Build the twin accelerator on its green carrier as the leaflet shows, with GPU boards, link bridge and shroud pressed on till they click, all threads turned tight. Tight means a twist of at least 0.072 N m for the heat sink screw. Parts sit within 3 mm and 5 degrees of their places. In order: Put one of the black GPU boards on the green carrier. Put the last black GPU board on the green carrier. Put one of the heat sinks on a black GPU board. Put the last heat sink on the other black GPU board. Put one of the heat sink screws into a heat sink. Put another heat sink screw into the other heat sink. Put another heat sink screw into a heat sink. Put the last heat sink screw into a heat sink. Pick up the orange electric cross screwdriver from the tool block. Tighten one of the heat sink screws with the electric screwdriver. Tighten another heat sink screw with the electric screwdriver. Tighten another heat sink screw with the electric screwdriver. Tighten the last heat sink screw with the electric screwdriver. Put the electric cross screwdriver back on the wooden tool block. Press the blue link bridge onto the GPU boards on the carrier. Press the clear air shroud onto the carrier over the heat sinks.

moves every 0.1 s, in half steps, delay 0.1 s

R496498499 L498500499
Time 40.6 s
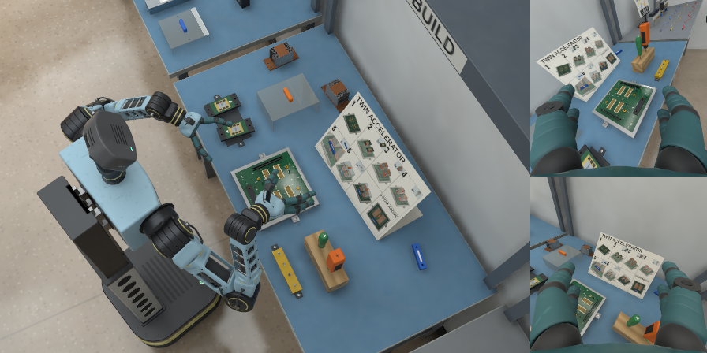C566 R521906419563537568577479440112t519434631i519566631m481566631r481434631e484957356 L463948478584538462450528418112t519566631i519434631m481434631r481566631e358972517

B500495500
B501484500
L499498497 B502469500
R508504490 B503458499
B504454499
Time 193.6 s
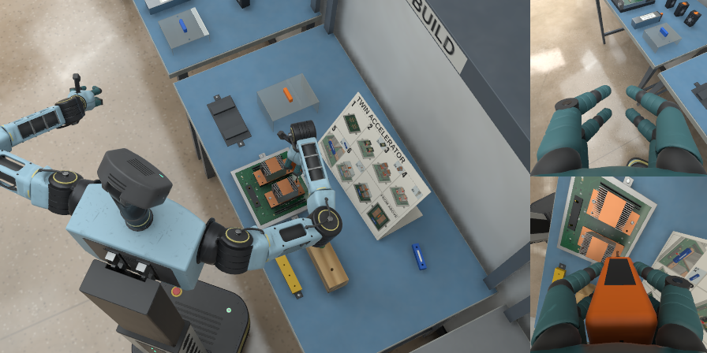C566 R530962463500600500562500578035t519475630i519526631m481523630r481477631e540902387 L355944521501571570600499499019t519517631i519482631m481483631r481518631e308875428

R513514487
R508512491
R503510495
R502508496
R500506497
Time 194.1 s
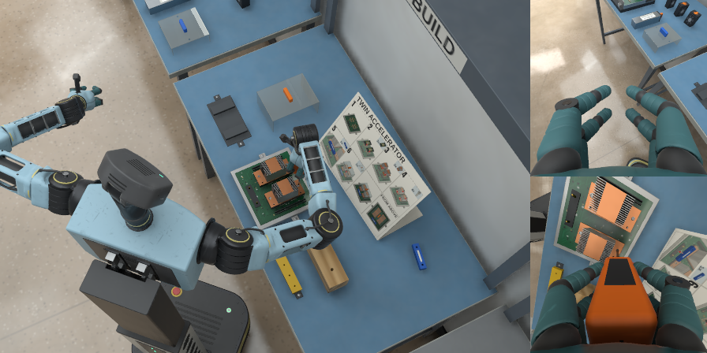C566 R531965462499600500562500578035t519475630i519526631m481523630r481477631e540902386 L355944521501571570600499499019t519517631i519482631m481483631r481518631e308875428

hold
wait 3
R500500497
R500504497
R500508497
R500510497
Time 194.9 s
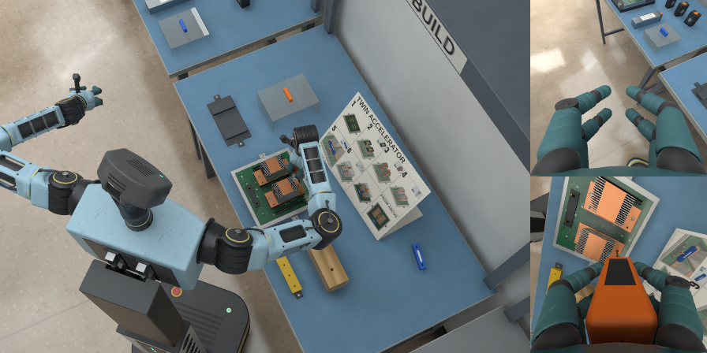C566 R531966462499600500562500578035t519475630i519526631m481523630r481477631e540903386 L355944521501571570600499499019t519517631i519482631m481483631r481518631e308875428

hold
R500508497
hold
hold
R500510497
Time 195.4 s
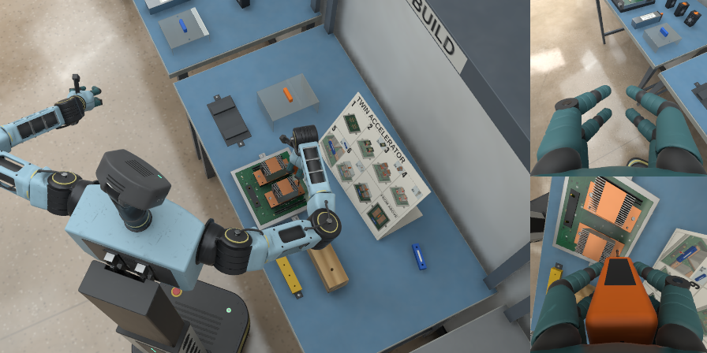C566 R531966462499600500562500578035t519475630i519526631m481523630r481477630e539903386 L355944521501571570600499499019t519517631i519482631m481483631r481518631e308875429

hold
R502508496
hold
hold
R500508497
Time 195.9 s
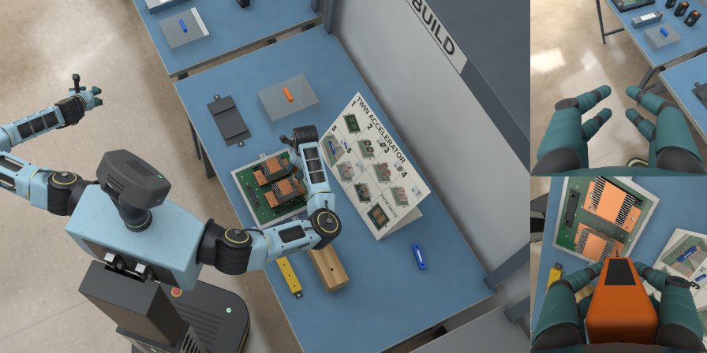C566 R531966462500600500562500578035t519475630i519526631m481523630r481477630e539903386 L355944521501571570600499499019t519517631i519482631m481483631r481518631e308875429

hold
hold
hold
R500510497
hold
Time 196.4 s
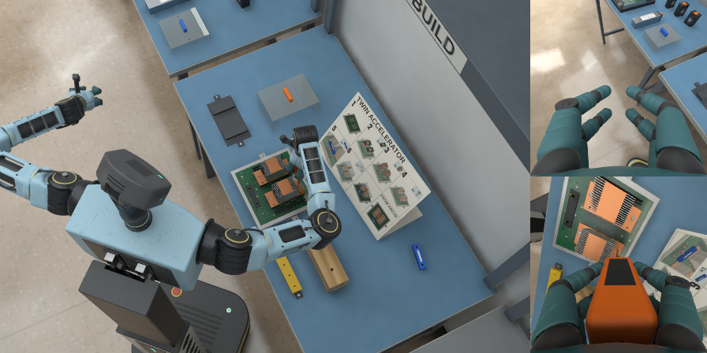C566 R531966462499600500562500578035t519475630i519526631m481523630r481477630e539903386 L355944521501571570600499499019t519517631i519482631m481483631r481518631e308875429

hold
R502508496
hold
R502508496
hold
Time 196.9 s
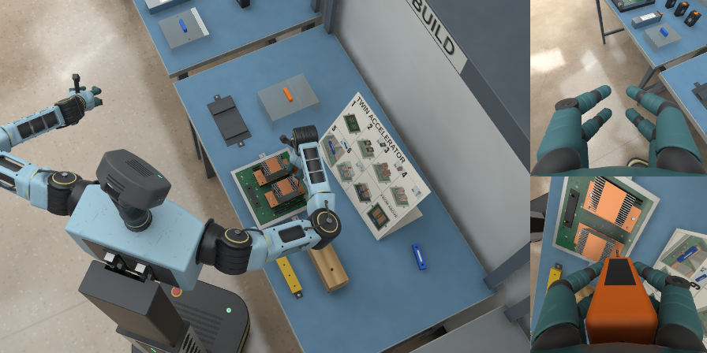C566 R531967462499600500562500578035t519475630i519526631m481523630r481477630e539903386 L355944521501571570600499499019t519517631i519482631m481483631r481518631e308875429

R500510497
hold
R500508497
hold
hold
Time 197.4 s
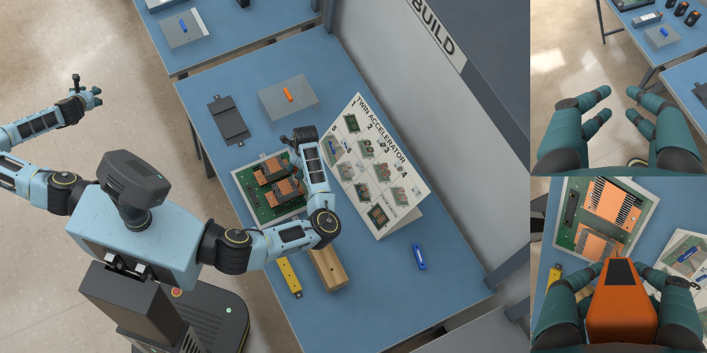C566 R531967462499600500562500578035t519475630i519526631m481523630r481477630e539903386 L355944521501571570600499499019t519517631i519482631m481483631r481518631e308875429

R500510497
hold
hold
R502508496
hold
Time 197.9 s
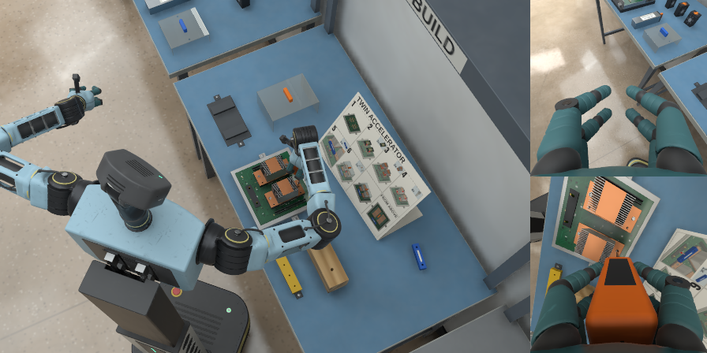C566 R531967462500600500562500578034t519475630i519526631m481523630r481477630e539903386 L355944521501571570600499499019t519517631i519482631m481483631r481518631e308875429

R500508497
R500510497
Ri501453468m501455472r501544473
hold
R498508501i501453469m501455472r501544473
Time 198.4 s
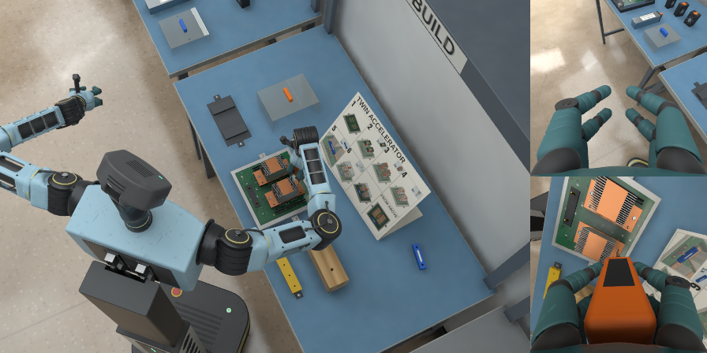C566 R532967462499600500561500580034t518474630i519525630m481523630r481477630e539903386 L355944520501571571600499499019t519517631i519482631m481483631r481518631e308875429

hold
hold
hold
R500502497500498500500
R500496497500492500500
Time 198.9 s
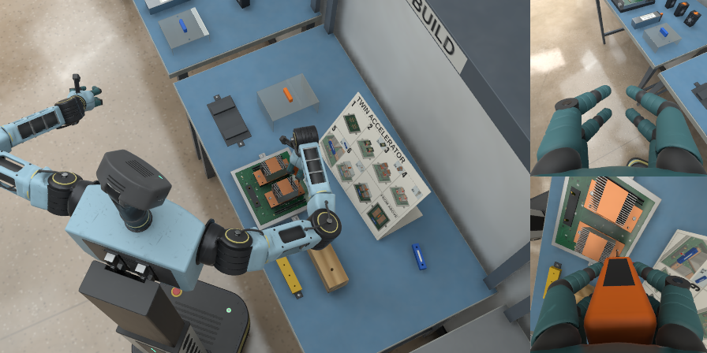C566 R531967462499600500560500580034t518474630i519525630m481523630r481477630e539903386 L355944521501571570600499499019t519517631i519482631m481483631r481518631e308875429

R500492497500492500500
R500488497
R499480498502506499500
R495472504502514499500
R483470524502514499500
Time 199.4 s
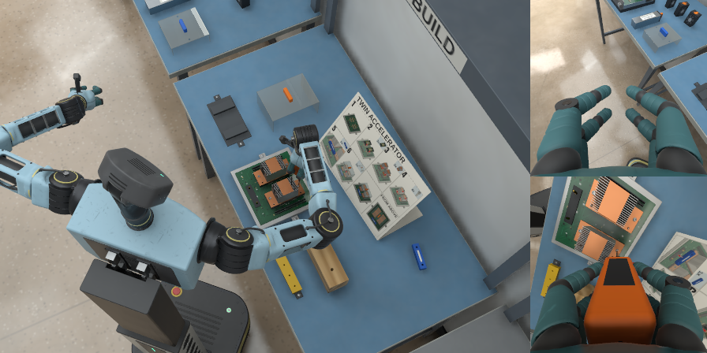C566 R531965463500600500559500580034t519474630i519525630m481523630r481476631e540902386 L355944521501571570600499499019t519517631i519482631m481483631r481518631e308875428

R471474551502510499500
R458484579502506499500
R453494591502504499500
R454498583
R464498564504502499500
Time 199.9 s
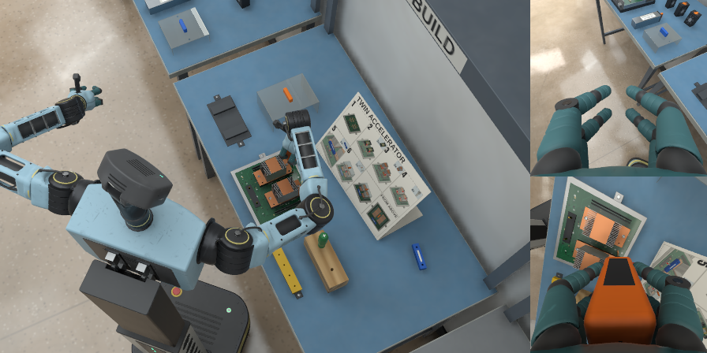C566 R525962475500600500564500577034t519474630i519525630m481523630r481476631e534902397 L355944521501571570600500499019t519517631i519482631m481483631r481518631e308875428

R477498536
hold
hold
hold
hold
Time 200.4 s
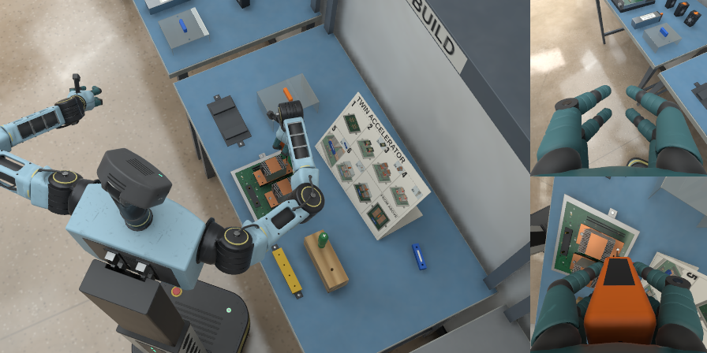C566 R521962482500600502564498577034t519474630i519525630m481523630r481476631e528902404 L355944521501571570600499499019t519517631i519482631m481483631r481518631e308875428

hold
hold
hold
hold
hold
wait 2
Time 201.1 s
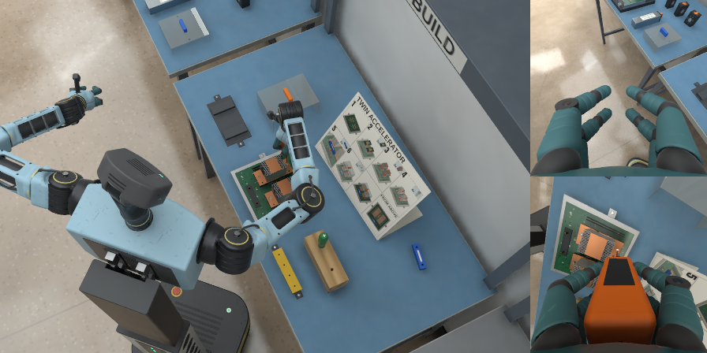C566 R521963482500600502564498577034t519474630i519525630m481523630r481476631e528902404 L355944521501571570600499499019t519517631i519482631m481483631r481518631e308875428

hold
hold
R502496496
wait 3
R501506494
R501514494
R501518494
R502514496
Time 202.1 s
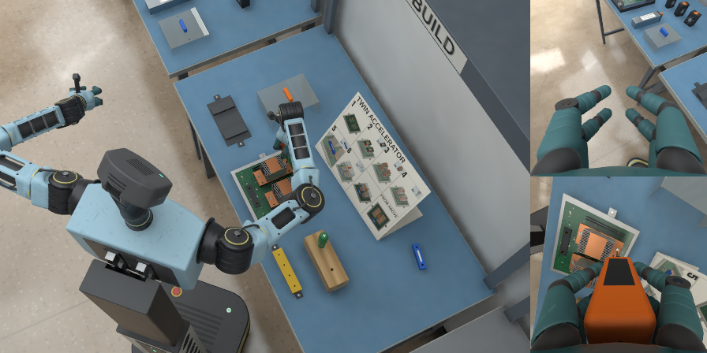C566 R521964482500600502564498577034t519474630i519525630m481523630r481476631e528902404 L355944521501571570600499499019t519517631i519482631m481483631r481518631e308875428

R500508497
hold
hold
hold
R502500496
R502504496
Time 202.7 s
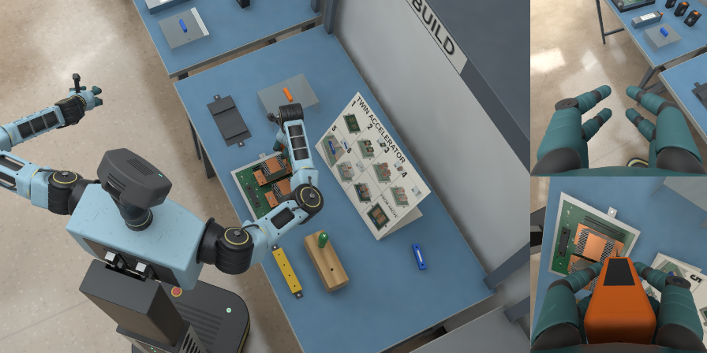C566 R521966482500600502564498577034t519474630i519525630m481523630r481476631e528903404 L355944521501571570600499499019t519517631i519482631m481483631r481518631e308875428

R502506496
R502508496
hold
hold
hold
